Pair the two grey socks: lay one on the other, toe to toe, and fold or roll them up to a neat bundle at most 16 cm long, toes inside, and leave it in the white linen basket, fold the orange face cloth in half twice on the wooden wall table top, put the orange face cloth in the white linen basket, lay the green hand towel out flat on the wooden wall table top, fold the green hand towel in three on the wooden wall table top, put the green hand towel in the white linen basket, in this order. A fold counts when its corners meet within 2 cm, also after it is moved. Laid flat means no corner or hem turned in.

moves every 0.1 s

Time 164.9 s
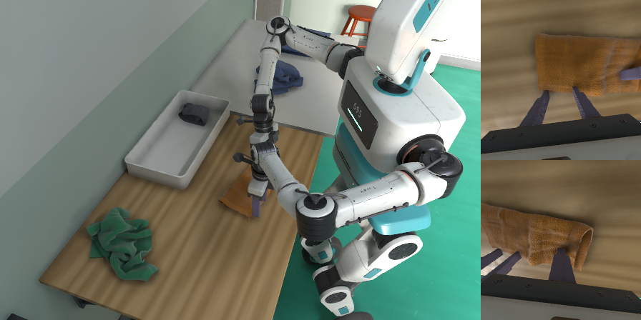C545 R532749485515595473552516584000e539652569 L522750445502600505536495593060e545664373

R505505509501500499500 L502507504
R506504510 L502508503
L501507501500500499500
R503503504 L501505502500500499500
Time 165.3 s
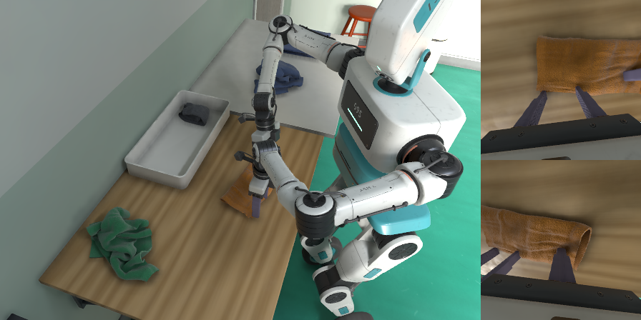C545 R534749487515595473552516584000e541652571 L522750447501600504536496593073e544664374

R502495503 L501496502
R501484503501500499513 L502484502501500499497
R494476500501500499500 L502475504503502502500
R486474498501500498540 L503472508504504505492
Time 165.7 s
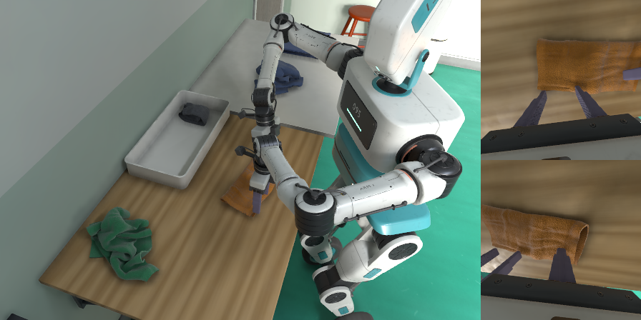C545 R533743488516595474552514584000e542650572 L523744448500600506537495593074e544661373

R477483496501499497540 L504482514506506509500
R470493494502499496540e483494482 L505492519507508512493
R464499489504499495540e474496470 L506498527506508513500
R463501482505499496529e470496460 L506500533504507512500
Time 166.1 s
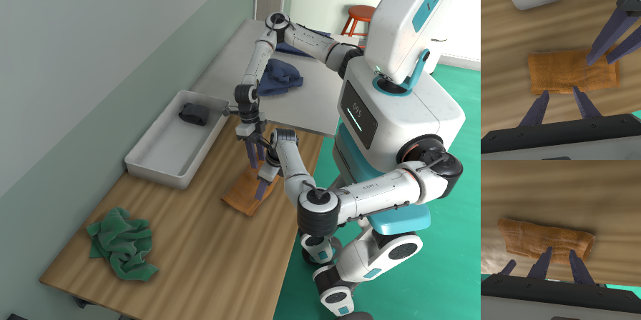C545 R520738485522595478552508585052e535648564 L525738456484598515548495588062e544658373

R471502478506499497500e473498459 L505502532501504509500
R480502480506499499500 L503502527499501506500
R489502487 L501501516499499503500
hold
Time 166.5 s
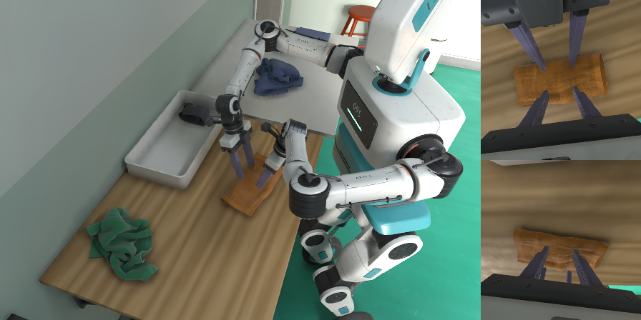C545 R511739477526596485550500586062e526648549 L526739468475596515551500586062e541659384

R500500500500500500500 L499501500500500500500
hold
hold
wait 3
R500501501
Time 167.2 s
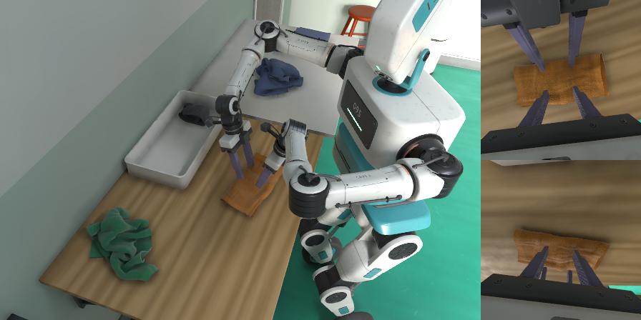C545 R511739477526596485550500586062e526648549 L526739468475596515551500586062e541659384

hold
hold
hold
R500507500 L501507500
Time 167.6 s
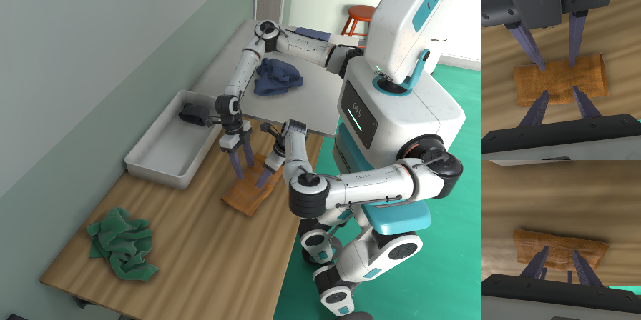C545 R511740477526596485550500586062e526648549 L526739468474595515551500586062e541659384

R501514501 L502514500
R501518501 L503518500
R501519501 L504519500
R502519501 L504519500
